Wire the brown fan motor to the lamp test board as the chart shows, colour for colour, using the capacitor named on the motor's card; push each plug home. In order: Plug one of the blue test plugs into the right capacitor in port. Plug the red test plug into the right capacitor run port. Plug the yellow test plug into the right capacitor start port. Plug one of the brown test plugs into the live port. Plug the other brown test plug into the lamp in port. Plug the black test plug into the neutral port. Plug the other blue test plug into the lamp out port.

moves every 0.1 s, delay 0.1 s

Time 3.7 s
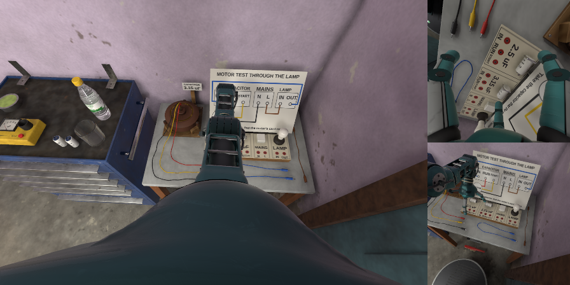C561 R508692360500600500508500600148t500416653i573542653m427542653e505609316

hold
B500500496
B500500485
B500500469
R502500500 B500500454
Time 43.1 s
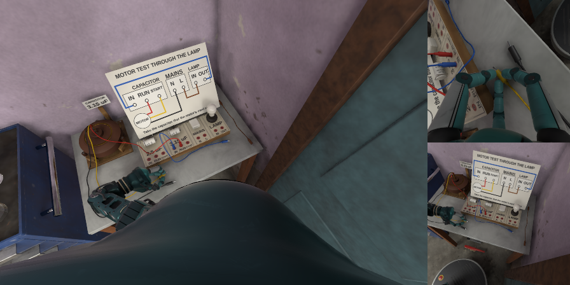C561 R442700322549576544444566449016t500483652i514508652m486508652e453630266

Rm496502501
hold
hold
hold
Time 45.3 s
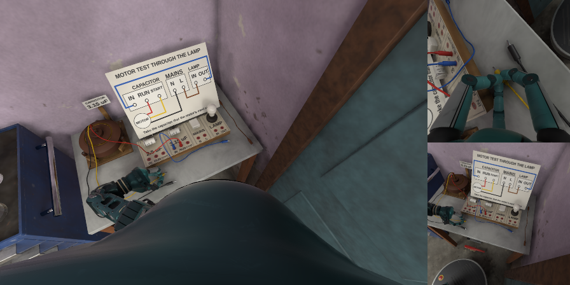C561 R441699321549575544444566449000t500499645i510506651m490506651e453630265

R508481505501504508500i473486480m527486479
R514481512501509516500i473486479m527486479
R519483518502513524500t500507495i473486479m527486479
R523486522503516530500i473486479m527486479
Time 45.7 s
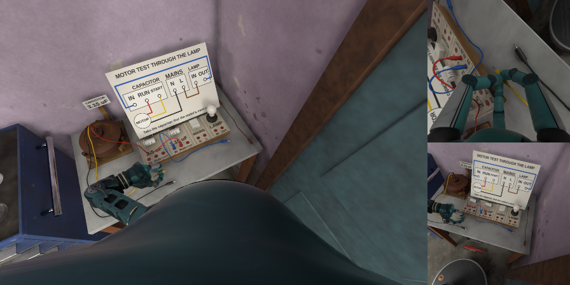C561 R444692324542581542434559453000t500500645i510506651m490506651e464637263

R525489523504519533500i473486480m526486480
R527490521504521533500i473486479m527486479
R528489519504521533500i473486479m527486479
R528487517504522532500i473486479m527486479
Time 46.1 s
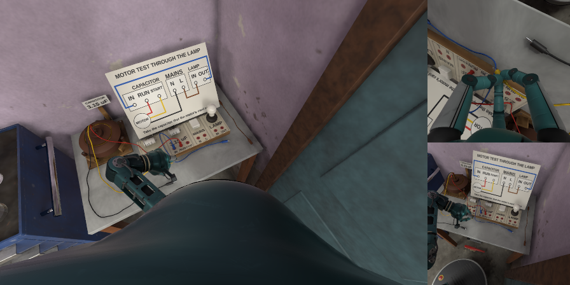C561 R453688332513592538406523476000t500500645i510506651m490506651e479642263

R528486516504522532500i473486479m527486479
R526485517504523532500i473486479m527486479
R525484518504523532500i473486479m527486479
R523482519503523532500i473486479m527486479
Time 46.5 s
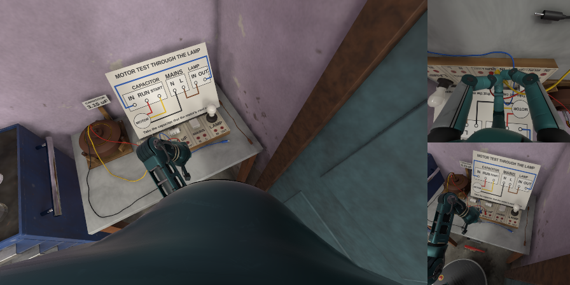C561 R463682339483588543403477508000t500500645i510506651m490506651e490645262

R521481519502523532500i473486479m527486479
R517482521500523532500i473486479m527486479
R512487523499522531500i473486479m527486479
R503501524498519527500i473486479m527486479
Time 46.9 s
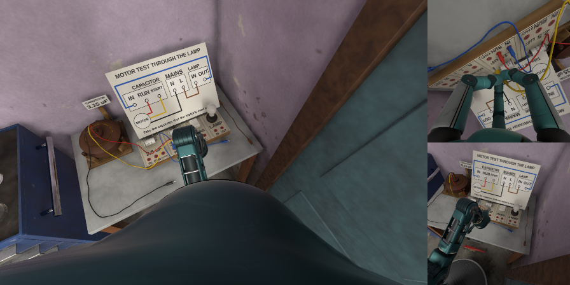C561 R471674348461574555431437535000t500500645i510506651m490506651e496645263

R496516522497514522500i473486479m527486479
R494527515498507512500i473486479m527486479
R496529507i473486479m527486479
R497523501i473486479m527486479
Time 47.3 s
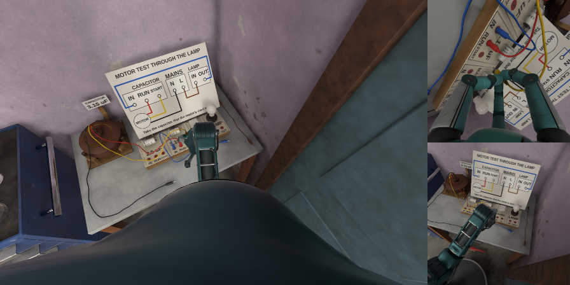C561 R471678357453562562461422549000t500500645i510506651m490506651e498644266

R499514499i473486479m527486479
R500507499i473486479m527486479
R500503499i473486479m527486479
Ri473486479m527486479
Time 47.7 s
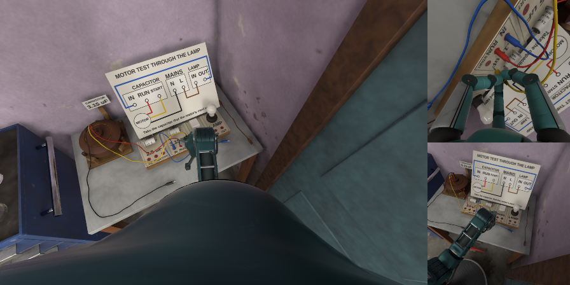C561 R471685357453562562461422549000t500500645i510506651m490506651e498645265

Ri473486479m527486479
Ri473486479m527486479
Ri473486479m527486479
Ri473486479m527486479
Ri473486479m527486479
Ri473486479m527486479
R500501501498498496500i473486479m527486479
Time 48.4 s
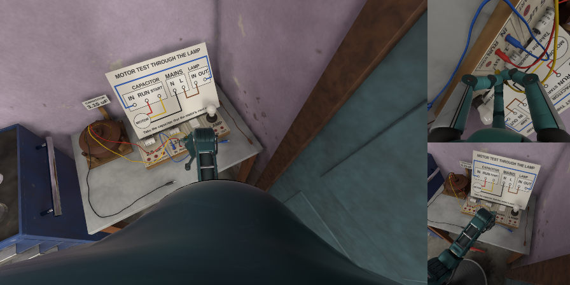C561 R471685357453562562461422549000t500500645i510506651m490506651e498645265

R499503501496497492500i473486479m527486479
R499503501497497493500i473486479m527486479
R500504501i473486479m527486479
R500504500i473486479m527486479
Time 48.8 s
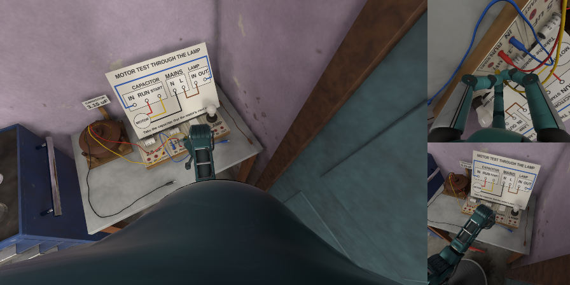C561 R471687357456568558453427550000t500500645i510506651m490506651e497644267

R501503500i473486479m527486479
R500503500i473486479m527486479
R500505500i473486479m527486479
R500505500i473486479m526486479
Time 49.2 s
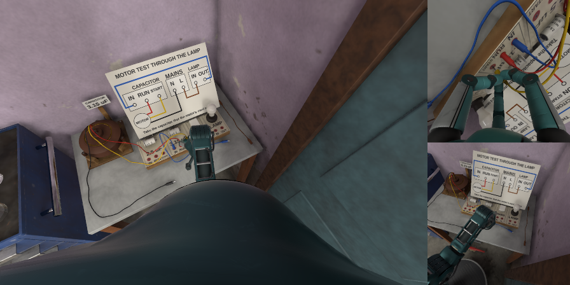C561 R470688357456568558453427550000t500500645i510506651m490506651e497644268

R500505499i473486480m526486480
R500505500i473486480m526486480
Ri473486480m526486481
Ri473486480m526486481
